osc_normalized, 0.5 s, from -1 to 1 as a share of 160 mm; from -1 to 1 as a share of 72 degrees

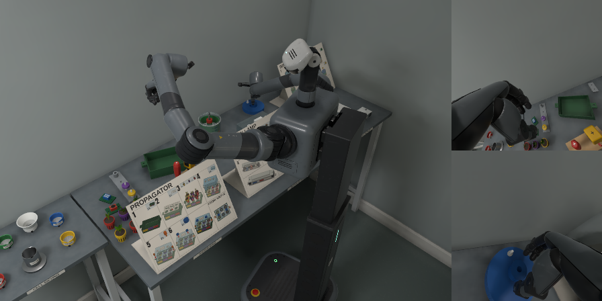R 583 -603 69, 0 0 -100, 40 -91 0, 53, tips 17 12 124, 27 82 125, 6 82 124, -13 40 67. L 550 211 511, 0 0 -100, -100 -1 0, 33, tips 17 -22 124, 26 -72 125, 6 -71 124, -13 -40 67. Base. Camera -379 1198 1366, 42 -65 -64, -85 -53 -1

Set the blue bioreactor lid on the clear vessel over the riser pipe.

[0.003, -0.012, -0.170, 0.000, 0.000, 0.000, -0.12, 0.000, 0.000, 0.000, 0.000, 0.000, 0.000, 0.000, 0.000, 0.000, 0.000, 0.000, 0.000, 0.000, 0.000, 0.000, 0.000, 0.000, 0.000, 0.32, 0.000, 0.000, 0.000, 0.000, 0.000, 0.000, 0.000, 0.000, 0.000, 0.000, 0.000, 0.000, 0.000, 0.000, 0.000]
